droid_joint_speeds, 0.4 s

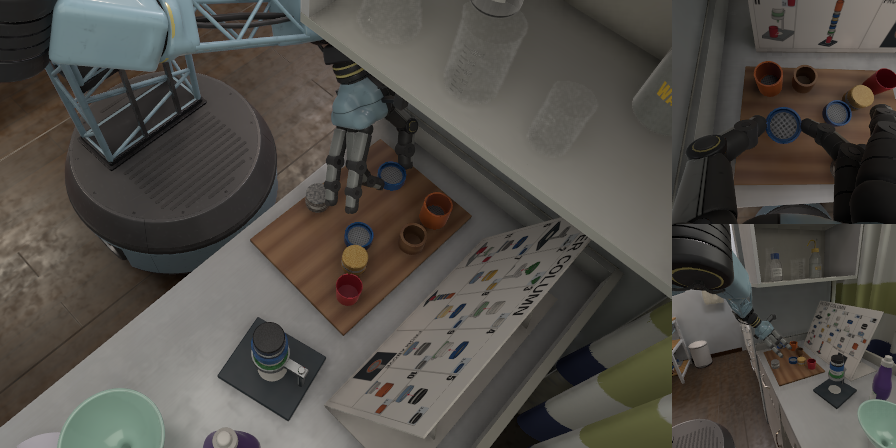R joints 48 78 68 131 44 -70 13, 693 49 83, 62 -7 -79, -10 -99 1, 44, tips 0 -35 175, 30 114 165, 0 32 178, -30 114 166. Torso joints 499. Camera 968 -471 909, -28 39 -87, 74 67 6

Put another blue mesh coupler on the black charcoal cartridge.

[0.44, -0.27, 0.21, 0.21, 0.22, 0.16, -0.16, 0.81, 0.000, 0.000, 0.000, 0.000, -0.020, 0.011, 0.000, 0.000, 0.000, 0.000, -0.025, 0.014, 0.005]
